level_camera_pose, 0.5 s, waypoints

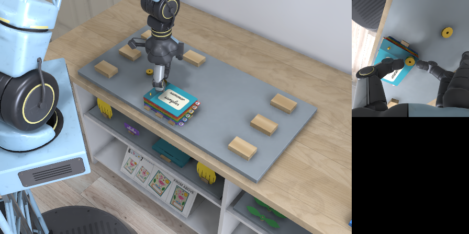R -43 904 1016, 1 100 -4, 19 4 98, 28, tips 0 -27 158, 30 124 157, 0 24 161, -30 125 157. Camera 973, 0 72 69, 100 0 0
R489726504501600496519504598028t500500500i500500500m500500500r500500500

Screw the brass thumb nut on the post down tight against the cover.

R489726504498600495420502560028t500499500
